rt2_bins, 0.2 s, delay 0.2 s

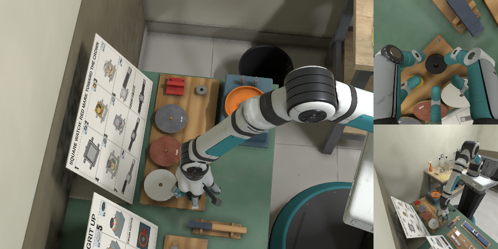R 565 195 61, 0 0 -100, 100 8 0, 57, tips 0 -40 146, 34 -11 146, 20 28 145, -20 29 146, -33 -11 146. Base. Camera 349 761 1778, 16 -40 -90, -94 -35 -1

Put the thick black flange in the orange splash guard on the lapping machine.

0 129 129 114 128 128 128 159 128 128 128 128 128 128 128 128 128 128 128 128 128 128 128 128 128 128
